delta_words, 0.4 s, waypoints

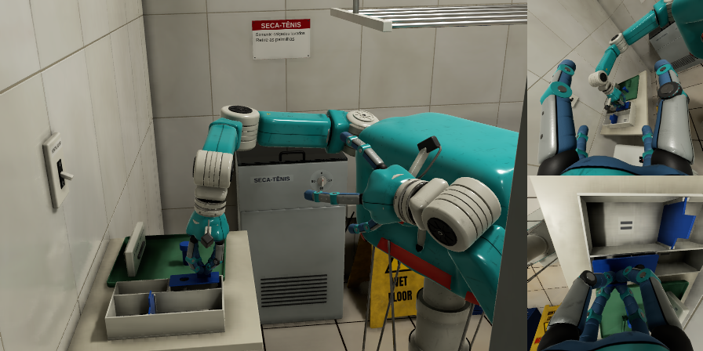R -134 553 981, -14 99 -1, -74 -10 66, 0, tips 0 -7 122, 10 0 119, 0 7 122, -7 0 122. L 126 304 787, -49 14 86, 87 -3 49, 126, tips 0 73 123, 73 0 123, 0 -73 123, -73 0 123. Base. Camera 638, -1 34 94, 100 2 0

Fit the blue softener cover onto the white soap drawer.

R right 1 down 9 away 2 tipnear 3 close 1t498535463i463501460m499458439r543500439 L right 0 B500500500
